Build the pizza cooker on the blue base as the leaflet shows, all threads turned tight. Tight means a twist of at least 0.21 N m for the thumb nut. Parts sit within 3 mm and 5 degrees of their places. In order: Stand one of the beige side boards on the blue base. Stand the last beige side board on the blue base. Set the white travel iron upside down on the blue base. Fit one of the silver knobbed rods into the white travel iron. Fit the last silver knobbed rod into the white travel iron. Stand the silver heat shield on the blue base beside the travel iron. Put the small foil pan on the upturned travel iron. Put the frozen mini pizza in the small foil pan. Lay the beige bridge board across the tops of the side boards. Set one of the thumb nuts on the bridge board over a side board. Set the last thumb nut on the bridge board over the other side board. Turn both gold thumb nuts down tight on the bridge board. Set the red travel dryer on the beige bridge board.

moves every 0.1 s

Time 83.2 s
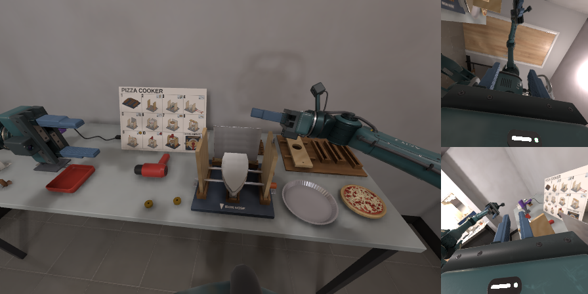C538 R522550351405489531524541588020e615555273 L434548317599501489501400500060e366541248

R551516536485528515500e515513475
R556528533482529511500e515511474
R559540528480528508500e514509474
R560550521477527505500e513507474
R558559512475525502500e512505474
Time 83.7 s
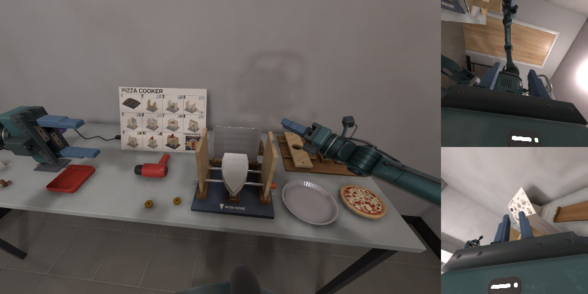C538 R552570365434496575551571548020e623561260 L434549317599501489501400500060e366541248

R555565501473522500500e511504475
R551568490472518499500
R548566481472515498500
R546558475472513498500e510495475
R543547470474511499500e509495475
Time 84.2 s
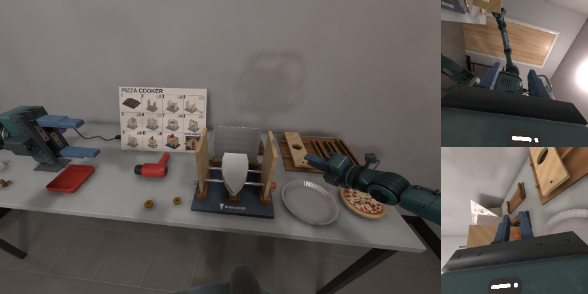C538 R577602356459538583560580493020e628560246 L434548317599501489501400500060e366541248

R539537467476508500500e508493476
R533530465478505501500e507492477
R526524465480503501500
R520520464481502502500
R516515465483501503500
